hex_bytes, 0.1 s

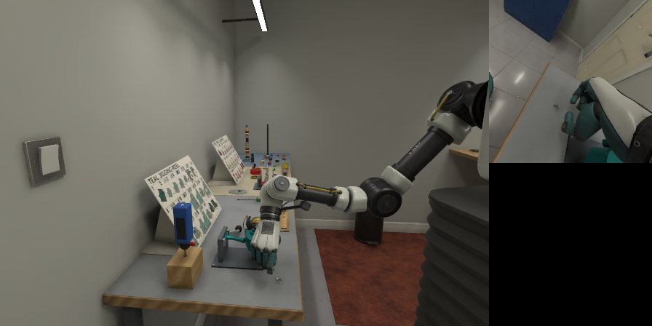R 68 470 724, 0 100 -1, -26 -1 -96, 9, tips 17 30 106, 18 64 108, 6 44 74, -10 40 66, -21 39 60. Base. Camera 1300, 0 21 98, 100 2 0

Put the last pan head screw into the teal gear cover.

81580882680B7E678EE6E800800800800800800800800800800800800800800800800800800
